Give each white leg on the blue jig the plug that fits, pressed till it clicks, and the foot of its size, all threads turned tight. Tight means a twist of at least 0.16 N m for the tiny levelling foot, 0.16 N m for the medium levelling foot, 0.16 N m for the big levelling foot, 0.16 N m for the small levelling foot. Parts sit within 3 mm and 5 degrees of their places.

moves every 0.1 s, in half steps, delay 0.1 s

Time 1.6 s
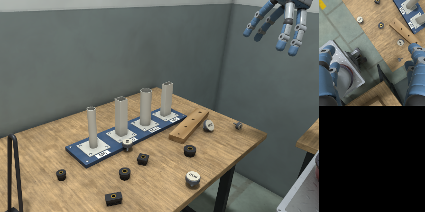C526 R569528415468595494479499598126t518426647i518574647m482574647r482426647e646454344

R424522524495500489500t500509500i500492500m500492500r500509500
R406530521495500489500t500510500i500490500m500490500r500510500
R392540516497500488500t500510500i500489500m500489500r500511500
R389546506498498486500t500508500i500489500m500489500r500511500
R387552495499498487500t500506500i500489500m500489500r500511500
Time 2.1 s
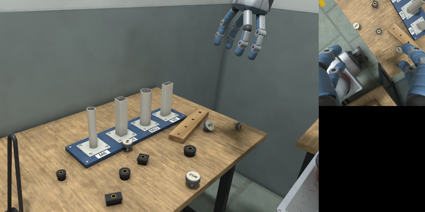C526 R544536419480597491479505598102t518441647i518559647m482559647r482441647e628447370

R391556488500498490500t500505500i500489500m500489500r500511500
R395560478501498491500t500505500i500489500m500489500r500511500
R398564471503498492500t500507500i500489500m500489500r500511500
R402566461503498492500t500508500i500489500m500489500r500511500
R407568458502498494500t500509500i500489500m500489500r500511500
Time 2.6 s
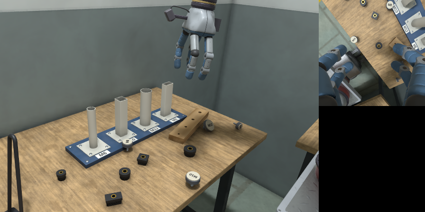C526 R517552413489599492478506597077t518450647i518543647m482543647r482457647e602450383

R412572451502498494500t500509500i500488500m500488500r500512500
R418574446504496495500t500509500i500488500m500488500r500512500
R424578441504496495500t500508500i500488500m500488500r500512500
R430578437504496495500t500509500i500494500m500494500r500506500
R435580433505498496500t500510500i500494500m500494500r500505500
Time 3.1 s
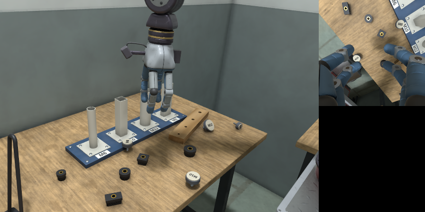C526 R498570400495600494475505597050t518462647i518528647m482528647r482472647e582456385

R440582432504498498500t500511500
R447586430504496498500t500504499i500492498m500492498r500508498
R450586429504496498500t500517494i500474490m500474490r500526490
R459584431504496498500t500503500i500501500m500501500r500500499
R465580435t500506499i500496499m500496499r500505499
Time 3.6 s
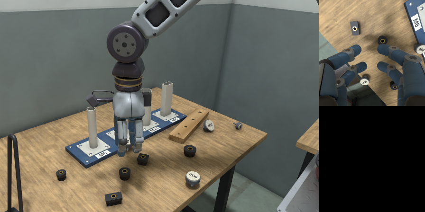C526 R484591382498600498473501596017t518478644i518512643m482512643r482488643e560468379

R475570445501498498500t500495503i500514505m500514505r500486505
R482556457501498498500t500498501i500508502m500508502
R487540471503498500500r500492502
R492528480
hold
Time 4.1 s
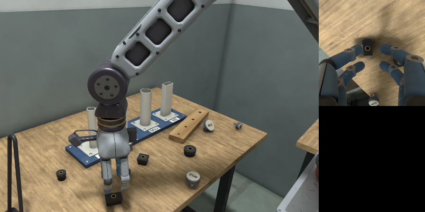C526 R479606370500600500471500596030t518476646i518523647m482523647r482477647e548479373

R500504497
hold
hold
R501510496500498500500
R501520491500496500500
R501526491
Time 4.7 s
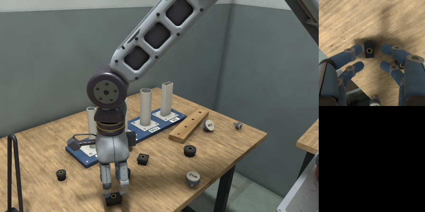C526 R478608369500600500471500596031t518476646i518523647m482523647r482476647e546480372

R502524494500498500500
R500526497
R500524500t500501500i500498500m500498500r500502500
R500520500t500505500i500495500m500495500r500505500
R500512500
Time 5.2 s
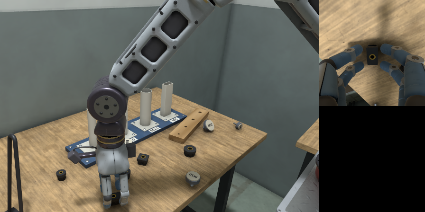C526 R479615368500600500469500595030t518477646i518523647m482523647r482477647e543484371

R500508500t500505500i500495500m500495500r500505500
Rt500505500i500495500m500495500r500505500
Rt500505500i500495500m500495500r500505500
Rt500501500i500499500m500499500r500501500
R500500500t500505498i500492497m500492497r500508497
Rt500510495i500484493m500485493r500516493
